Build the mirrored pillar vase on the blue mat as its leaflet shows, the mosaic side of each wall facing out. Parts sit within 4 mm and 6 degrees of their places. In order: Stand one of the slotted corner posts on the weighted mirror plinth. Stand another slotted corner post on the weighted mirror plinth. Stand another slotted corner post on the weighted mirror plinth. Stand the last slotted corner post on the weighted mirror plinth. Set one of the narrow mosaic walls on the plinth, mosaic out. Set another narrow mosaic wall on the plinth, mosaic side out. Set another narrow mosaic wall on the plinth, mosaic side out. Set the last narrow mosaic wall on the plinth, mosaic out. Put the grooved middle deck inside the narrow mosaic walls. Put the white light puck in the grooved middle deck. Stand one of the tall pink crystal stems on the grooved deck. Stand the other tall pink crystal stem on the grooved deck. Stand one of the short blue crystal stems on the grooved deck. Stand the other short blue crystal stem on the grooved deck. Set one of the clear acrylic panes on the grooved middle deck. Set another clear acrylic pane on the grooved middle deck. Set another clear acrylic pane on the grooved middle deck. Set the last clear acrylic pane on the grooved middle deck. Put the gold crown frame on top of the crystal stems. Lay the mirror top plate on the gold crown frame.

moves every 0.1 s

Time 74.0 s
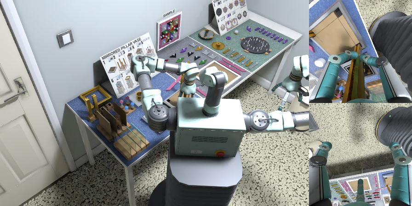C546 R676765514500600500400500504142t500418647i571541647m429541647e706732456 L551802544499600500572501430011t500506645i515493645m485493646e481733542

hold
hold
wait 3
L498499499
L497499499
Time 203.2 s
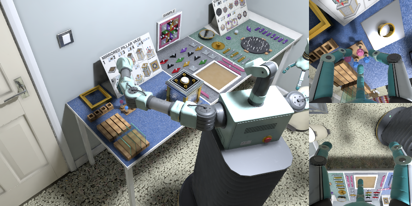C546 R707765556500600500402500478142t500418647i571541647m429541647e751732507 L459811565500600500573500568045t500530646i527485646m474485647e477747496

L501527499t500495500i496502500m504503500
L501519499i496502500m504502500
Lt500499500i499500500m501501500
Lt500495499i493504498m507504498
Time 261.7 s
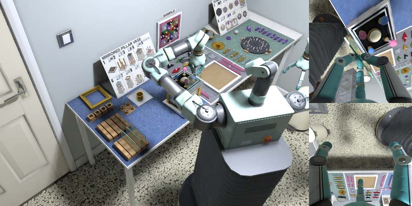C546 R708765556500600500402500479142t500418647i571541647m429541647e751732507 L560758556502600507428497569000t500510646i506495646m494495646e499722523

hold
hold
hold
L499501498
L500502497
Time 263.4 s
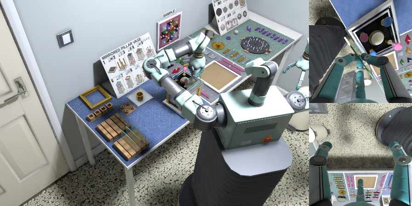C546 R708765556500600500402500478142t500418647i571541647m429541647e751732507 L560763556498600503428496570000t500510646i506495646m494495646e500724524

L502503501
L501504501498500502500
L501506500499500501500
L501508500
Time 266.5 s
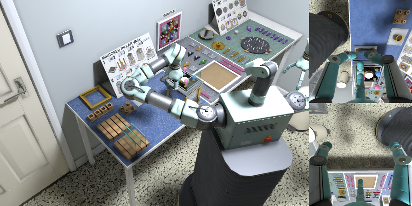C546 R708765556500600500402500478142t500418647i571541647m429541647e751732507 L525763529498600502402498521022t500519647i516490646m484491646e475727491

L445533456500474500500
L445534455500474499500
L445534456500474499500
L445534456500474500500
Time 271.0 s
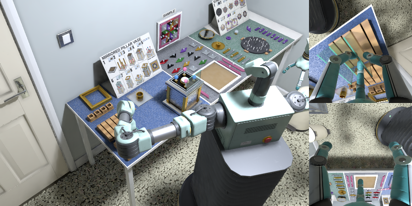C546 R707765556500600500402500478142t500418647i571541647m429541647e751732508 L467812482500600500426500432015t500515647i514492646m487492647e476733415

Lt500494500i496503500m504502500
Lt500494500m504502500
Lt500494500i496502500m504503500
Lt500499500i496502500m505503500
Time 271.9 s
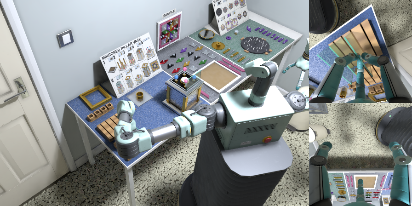C546 R707765556500600500402500478142t500418647i571541647m429541647e751732508 L467812482500600500426500432005t500511647i507495647m490494646e476733415

Lt500489495i490507493m511507494
Lt500487494i487509491m513508492
L501497499
L501487499t500489494
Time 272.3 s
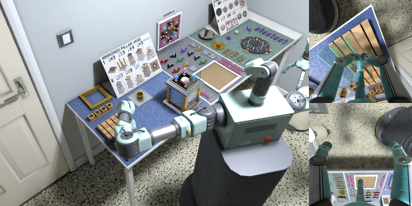C546 R707765556500600500402500478142t500418647i571541647m429541647e751732508 L467812482500600500426500432001t500509647i506495646m493495645e476733415

L501473499i489509492m510508494
L500455499
L501440499e504494493
L503430501
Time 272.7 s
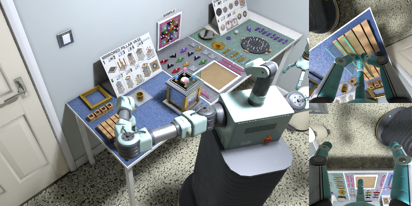C546 R707765556500600500402500478142t500418647i571541647m429541647e751732508 L467801482500600501426500432001t500509646i506495646m493495645e477731413

L508426506
L520434518
L532444531
L542454542499499500500
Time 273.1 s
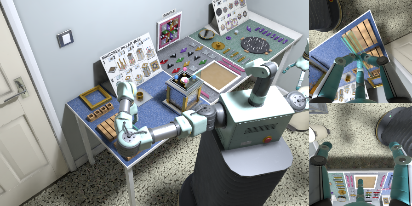C546 R707765555500600500402500479142t500418647i571541647m429541647e751732508 L471781487500600501426500432001t500509646i506495646m494495645e476729416

L546460547
L548462549
L549463549
L550463549500499500500i490510492
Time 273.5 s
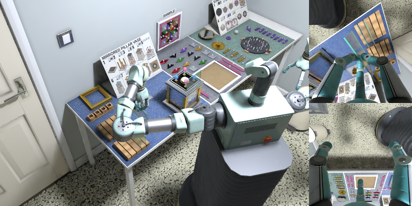C546 R707765556500600500402500478142t500418647i571541647m429541647e751732508 L485769501499600500427499432001t500509646i506495646m494495645e469732437

Re500501500 L551463549e493507594
L551463550e501491590
L551462550500499500500e508475585
L550462549e514465578
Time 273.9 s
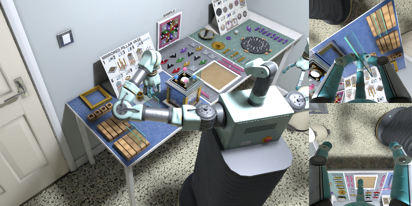C546 R707765556500600500402500478142t500418647i571541647m429541647e751732508 L500759517499600500428499431000t500510647i506496646m494495645e468732464

L550461548499499501500e519459572
L549462548e525455567
L549462549e530453563
L549463549e535452558
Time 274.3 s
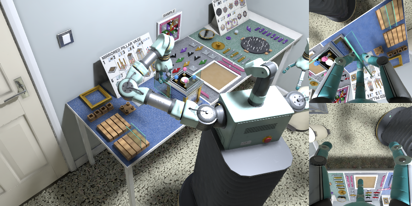C546 R707765556500600500402500478142t500418647i571541647m429541647e751732507 L515748532498600498428498431000t500510647i506496646m494495645e474720485

L549464550500499500500e539451553
L550467550m509508494e544454551
L551471551
L552476553501499501500
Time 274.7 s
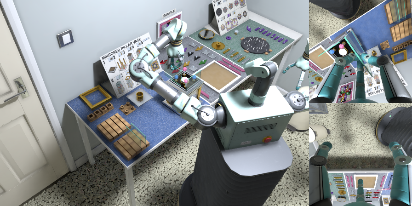C546 R708765556500600500402500479142t500418647i571541647m429541647e751732507 L530738548498600498429497430000t500510647i506496646m494496645e486705501

L552481554
L553485555501499501500i491510493
L553487555
L552488553500499500500
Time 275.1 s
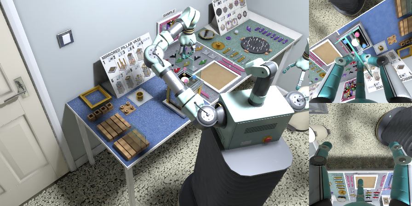C546 R708765556500600500402500478142t500418647i571541647m429541647e751732507 L545733565497600498429496429000t500510647i506496646m494496645e503698517

L550489550
L542490542
L533492533
L520494520
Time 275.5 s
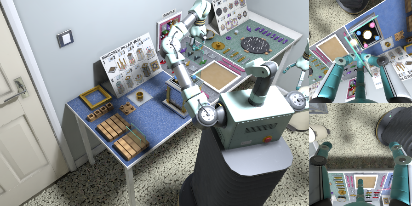C546 R708765556500600500402500479142t500418647i571541647m429541647e751732507 L559730579497600497430496429000t500510647i506496646m494496645e521694527

hold
Lt501488493m508508494
L500499500501500500500
hold
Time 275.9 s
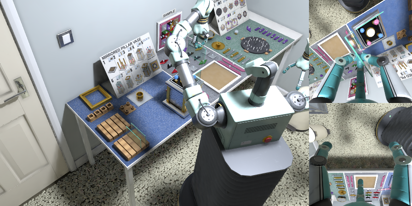C546 R708765556500600500402500478142t500418647i571541647m429541647e751732507 L562729582497600498430496429001t500510646i506496646m494496645e525694529

hold
hold
hold
hold
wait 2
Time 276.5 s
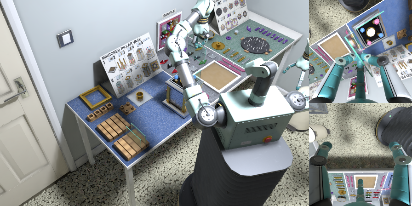C546 R708765556500600500402500479142t500418647i571541647m429541647e751732507 L562729582497600498430496429001t500510646i506496646m494496645e526694529

L498498497
hold
L498498497
Lt501487493i492510493m507508494
L498499498
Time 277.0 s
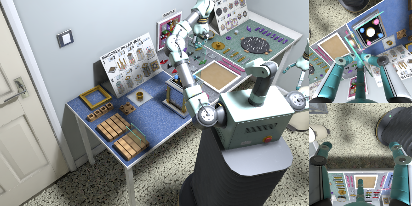C546 R708765556500600500402500478142t500418647i571541647m429541647e751732507 L562729582497600498430496429001t500510646i506496646m494496645e525694529

hold
hold
hold
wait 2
L499509498
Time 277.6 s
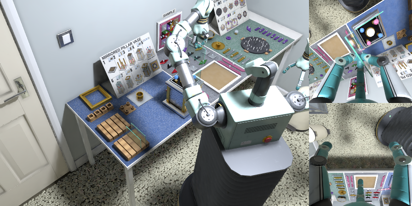C546 R708765556500600500402500478142t500418647i571541647m429541647e751732507 L562729582497600498430496429000t500510646i506496646m493496645e525694529

L499520499500499500500
L499535500
L499546501499498500500t501487493i492510494m506508495
L499553501
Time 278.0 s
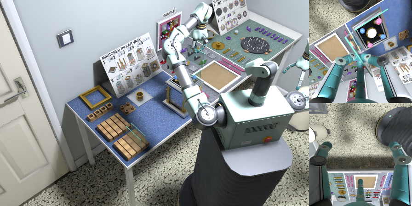C546 R708765556500600500402500478142t500418647i571541647m429541647e751732507 L562740583497600497431496428001t500510646i506496646m493496645e522700531

L498554500
L498547499500499500500
L498537498500499500500
L497526497
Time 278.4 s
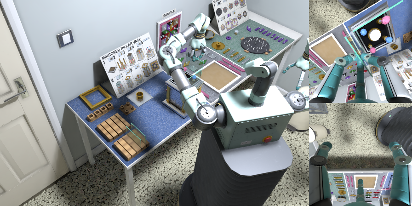C546 R708765556500600500402500478142t500418647i571541647m429541647e751732507 L561754583497600497432495427001t500510646i506496646m493496645e518711533

L496519496
L496515495
L497513496
L497509496
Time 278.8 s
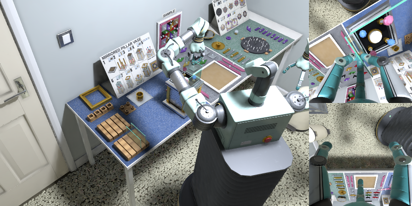C546 R708765556500600500402500478142t500418647i571541647m429541647e751732507 L560759582497600497432495427001t500510646i506496646m493496645e516715533

hold
hold
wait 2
L500501499t501487493m505508496
L500503499t501487493
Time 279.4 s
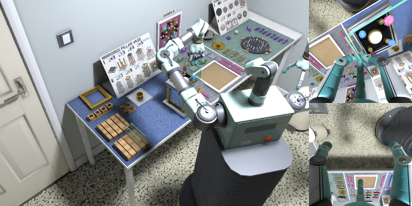C546 R708765556500600500402500479142t500418647i571541647m429541647e751732507 L560760582497600497432495427001t500510646i506496646m493496645e515717533

L500507499t501487493
L500509498t501487493
L500512498t501487493e500514503
L499512498t501487493
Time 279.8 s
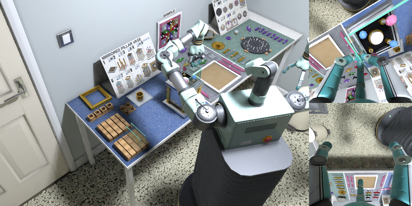C546 R708765556500600500402500478142t500418647i571541647m429541647e751732507 L560763582497600497432495427001t500510646i506496646m493496645e515719534

L499510499t501487493
Lt501487493
Lt501487493
Lt501487493
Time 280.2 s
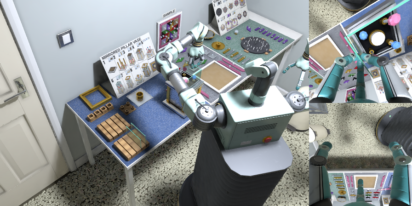C546 R708765556500600500402500478142t500418647i571541647m429541647e751733507 L560765582497600497432495427001t500510646i506496646m493496645e514721534

Lt501487493
Lt501487493
Lt501487493
Lt501487493
Lt501493497i496505497m503504498
Lt500501500i499500500m501500500
Lt500502500i501499500m499499500
Lt500503500i503499500m497499500
Lt500503500i504498500m496498500
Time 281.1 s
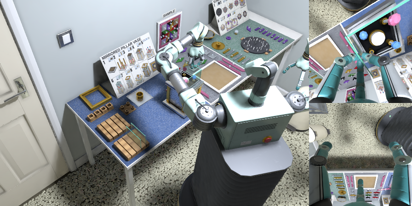C546 R708765556500600500402500478142t500418647i571541647m429541647e751733507 L560766582497600497432495427005t500513647i507495646m492495646e514721534

Lt500507500i509495500m493496501
Lm494496501
Lt500504500m495497501
hold
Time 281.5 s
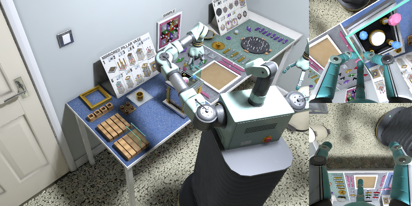C546 R708765556500600500402500478142t500418647i571541647m429541647e751733507 L560766582497600497432495427020t500519647i515491646m486491646e514722534

Lm498499500
L499492498
L499481498
L498466497
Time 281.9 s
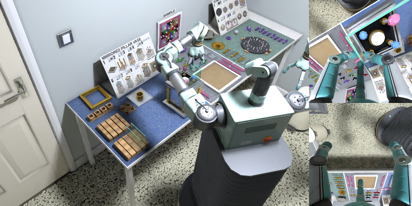C546 R708765556500600500402500478142t500418647i571541647m429541647e751733507 L560764582497600497432495427022t500519647i516490647m484490646e514720534

L497450495
L488448485
L474459471
L460475457501501499500
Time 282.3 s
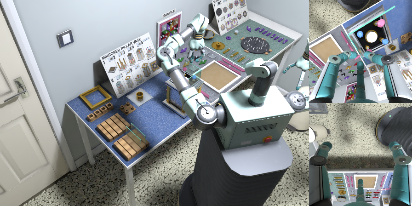C546 R708765556500600500402500479142t500418647i571541647m429541647e751733507 L558750579497600497432495427022t500519647i516490647m484490646e514710530

L451488448
L447495444
L447499443500501499500
L448504443
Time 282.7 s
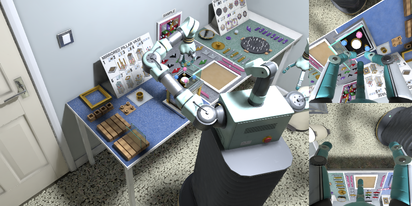C546 R707765556500600500402500478142t500418647i571541647m429541647e751733507 L543748563498600498431497428022t500519647i516490647m484490646e497711517

L449510444500502500500
L450518445
L451525446
L452530447500501500500
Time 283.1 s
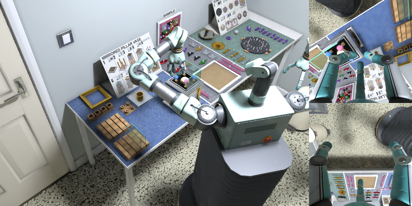C546 R708765556500600500402500479142t500418647i571541647m429541647e751733507 L528752547498600499430498429022t500519647i516490647m484490646e482715500

L452532448500501499500
L453533449
L453533449500501499500
L453534449500502500500
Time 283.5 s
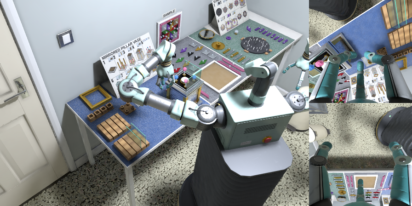C546 R708765556500600500402500478142t500418647i571541647m429541647e751733507 L514762532499600499429499429022t500519647i516490647m484490646e472724480

L453534449
L453534449
L454534449500501500500
L454534449500501500500
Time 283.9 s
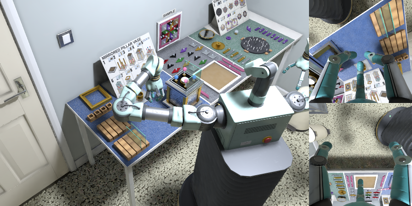C546 R707765556500600500402500478142t500418647i571541647m429541647e751733508 L499773517499600500428499431022t500519647i516490647m484490646e467732457

L454534449
L453533449501501500500
L453533449501501500500
L455535451
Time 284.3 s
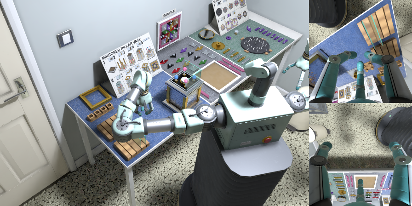C546 R707765556500600500402500478142t500418647i571541647m429541647e751733508 L485783502500600500427500431022t500519647i516490647m484490646e470737434

L459538455500501500500
L468539464500501500500
L480538477
L490530488
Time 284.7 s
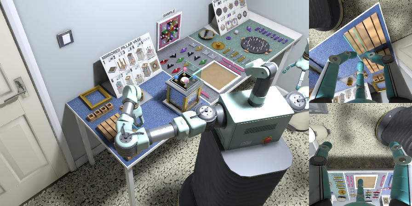C546 R707765555500600500402500478142t500418647i571541647m429541647e751732508 L474795490500600500426500432022t500519647i516490647m484490646e474738420

hold
L499508498
hold
hold
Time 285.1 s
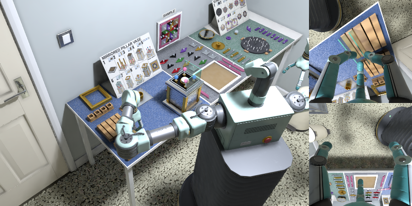C546 R707765556500600500402500478142t500418647i571541647m429541647e751732508 L473800489500600500426500432022t500519647i516490647m484490646e475739419

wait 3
L501499500
hold
L502499500
hold
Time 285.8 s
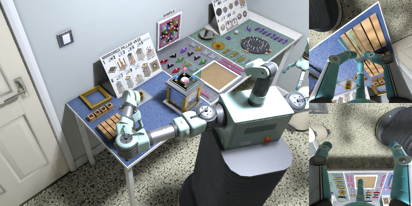C546 R707765556500600500402500478142t500418647i571541647m429541647e751732508 L474800489500600500426500432022t500519647i516490647m484490646e475739419

hold
hold
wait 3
L500506498e501505499
L500514497
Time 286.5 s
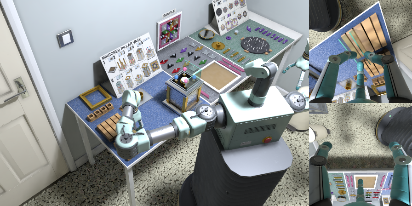C546 R707765556500600500402500478142t500418647i571541647m429541647e751732508 L474801489500600500426500432022t500519647i516490647m484490646e475739419

L499522497
L499526497
L500525498
L501521499
